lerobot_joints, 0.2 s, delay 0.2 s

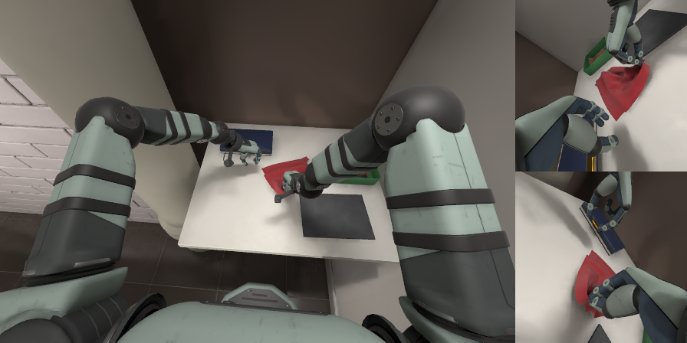R joints 120 -5 18 110 10 26 -4, 500 -74 45, -1 1 -100, 97 25 -1, 0, tips 14 35 104, 20 40 105, 5 37 104, -8 36 47. L joints 109 13 26 76 -6 -21 -67, 589 69 81, 0 0 -100, -45 89 -1, 26, tips 13 -20 104, 20 -59 106, 5 -58 106, -8 -33 56. Torso joints 788. Base. Head 5 54. Camera 128 6 670, 58 5 -82, 8 -100 0
{"right_j1.pos": 119.8, "right_j2.pos": -4.8, "right_j3.pos": 17.6, "right_j4.pos": 109.9, "right_j5.pos": 10.2, "right_j6.pos": 26.3, "right_j7.pos": -4.1, "right_grip.pos": 0, "right_thumb_x.pos": 13.7, "right_thumb_y.pos": 35.0, "right_thumb_z.pos": 103.8, "right_index_x.pos": 19.8, "right_index_y.pos": 40.4, "right_index_z.pos": 104.9, "right_middle_x.pos": 5.1, "right_middle_y.pos": 36.9, "right_middle_z.pos": 104.0, "right_ring_x.pos": -8.2, "right_ring_y.pos": 36.0, "right_ring_z.pos": 47.3, "left_j1.pos": 109.1, "left_j2.pos": 12.9, "left_j3.pos": 26.1, "left_j4.pos": 76.2, "left_j5.pos": -6.3, "left_j6.pos": -20.5, "left_j7.pos": -67.1, "left_grip.pos": 32, "left_thumb_x.pos": 12.9, "left_thumb_y.pos": -20.1, "left_thumb_z.pos": 104.5, "left_index_x.pos": 20.2, "left_index_y.pos": -58.9, "left_index_z.pos": 105.7, "left_middle_x.pos": 5.2, "left_middle_y.pos": -58.1, "left_middle_z.pos": 105.5, "left_ring_x.pos": -8.4, "left_ring_y.pos": -33.4, "left_ring_z.pos": 55.7, "t1.pos": 787.5, "forward.pos": 0.0, "left.pos": 0.0, "turn_left.pos": 0.0, "pan.pos": 4.6, "tilt.pos": 54.4}

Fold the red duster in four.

{"right_j1.pos": 119.8, "right_j2.pos": -4.7, "right_j3.pos": 17.6, "right_j4.pos": 109.9, "right_j5.pos": 10.1, "right_j6.pos": 26.3, "right_j7.pos": -4.1, "right_grip.pos": 0, "right_thumb_x.pos": 16.8, "right_thumb_y.pos": 64.3, "right_thumb_z.pos": 86.9, "right_index_x.pos": 14.8, "right_index_y.pos": 25.5, "right_index_z.pos": 97.0, "right_middle_x.pos": 2.6, "right_middle_y.pos": 24.3, "right_middle_z.pos": 95.1, "right_ring_x.pos": -8.2, "right_ring_y.pos": 35.2, "right_ring_z.pos": 48.0, "left_j1.pos": 104.9, "left_j2.pos": 8.0, "left_j3.pos": 27.6, "left_j4.pos": 69.3, "left_j5.pos": -5.3, "left_j6.pos": -21.3, "left_j7.pos": -64.9, "left_grip.pos": 37, "left_thumb_x.pos": 12.9, "left_thumb_y.pos": -18.1, "left_thumb_z.pos": 104.5, "left_index_x.pos": 20.2, "left_index_y.pos": -60.9, "left_index_z.pos": 105.7, "left_middle_x.pos": 5.2, "left_middle_y.pos": -61.1, "left_middle_z.pos": 105.5, "left_ring_x.pos": -8.4, "left_ring_y.pos": -33.3, "left_ring_z.pos": 55.3, "t1.pos": 787.5, "forward.pos": 0.0, "left.pos": 0.2, "turn_left.pos": 0.0, "pan.pos": 4.6, "tilt.pos": 54.4}
